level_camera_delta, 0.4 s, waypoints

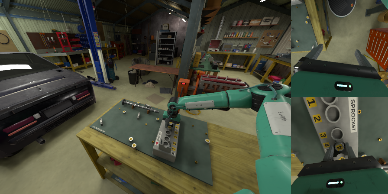R 176 555 482, 0 100 0, -93 0 37, 40. L -374 100 141, 0 100 -1, -64 0 -77, 110. Base. Head -16 32. Camera 674, 0 53 85, 100 0 0

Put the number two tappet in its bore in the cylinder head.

R506450498500500501500 L500500499 B500499500
